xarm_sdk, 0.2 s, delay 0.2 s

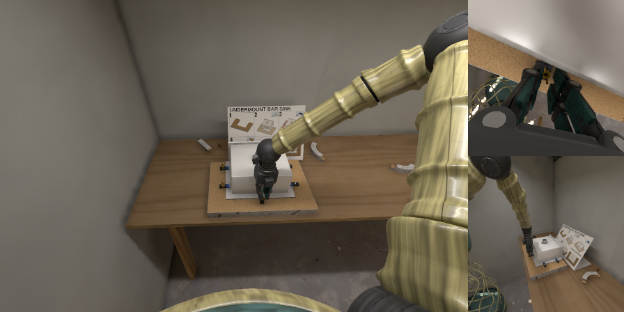R 592 -315 937, 0 0 -100, -15 -99 0, 17. Base. Head -19 41. Camera 130 -28 1608, 71 -24 -66, -32 -95 0
arm.set_servo_cartesian([592.0, -314.9, 936.9, 179.8, 0.0, -8.6])
arm.set_gripper_position(129)
base.move(0.0, 0.0, 0.0)
head.move(-18.9, 41.2)

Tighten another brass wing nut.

arm.set_servo_cartesian([592.1, -314.6, 924.6, 179.8, 0.0, 17.9])
arm.set_gripper_position(133)
